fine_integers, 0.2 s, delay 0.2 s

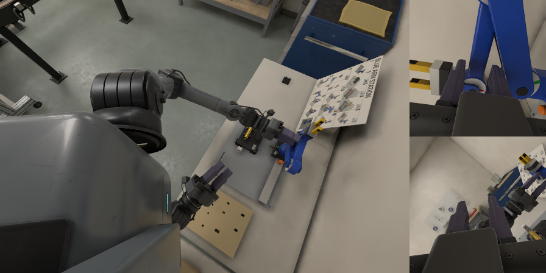R 232 146 1082, 76 58 30, 61 -47 -64, 30. L 554 263 955, 81 -58 0, 0 0 -100, 35. Base. Head 85 68. Camera 164 57 1595, 3 37 -93, 100 -9 0
23180,14593,108171,-14218,644,-14875,3046,55447,26269,95475,-8519,16536,-16548,3529,0,0,0,14824,11915

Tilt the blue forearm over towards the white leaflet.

23304,14490,108189,-14217,632,-14886,3046,57940,24544,95435,-8517,16510,-16475,3529,22,-11,-4,14818,11913
